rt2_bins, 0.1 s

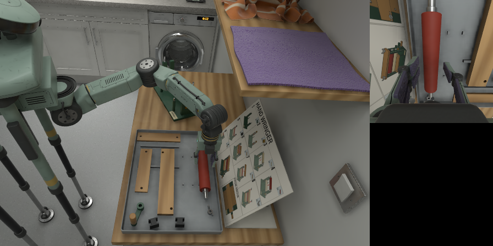R 707 -317 78, 0 0 -100, -95 33 0, 54. Base. Camera 371 -829 890, 29 64 -71, 93 -35 7

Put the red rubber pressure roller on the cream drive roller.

0 128 128 127 128 128 128 140 128 128 128
